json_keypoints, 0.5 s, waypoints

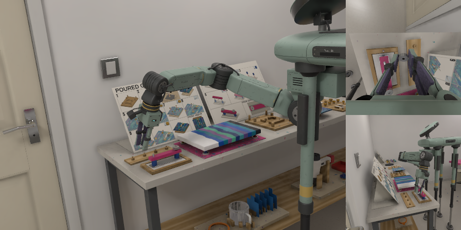R 496 570 94, 31 15 -94, 95 -5 31, 23. Base. Camera -660 1100 539, 83 -48 -26, -52 -85 -9
{"arm": {"points": [458.2, 552.0, 206.2, 475.0, 571.2, 87.0, 516.1, 569.1, 100.2]}, "base": [0.0, 0.0, 0.000]}

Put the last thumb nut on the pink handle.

{"arm": {"points": [445.1, 544.0, 211.0, 468.0, 559.1, 92.8, 500.1, 570.8, 106.2]}}
